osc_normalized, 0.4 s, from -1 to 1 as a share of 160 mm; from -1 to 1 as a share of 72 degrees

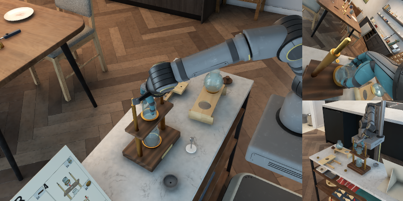R 491 259 208, 0 0 -100, 78 -62 -1, 40, tips 13 7 104, 18 60 105, 4 59 105. Base. Camera 118 792 843, 41 -60 -69, -85 -52 -5

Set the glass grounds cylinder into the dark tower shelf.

[0.000, 0.001, -0.011, 0.000, 0.000, 0.000, 0.35, -0.010, -0.118, 0.019, 0.002, 0.080, 0.024, 0.004, 0.039, 0.013, 0.000, 0.000, 0.000]
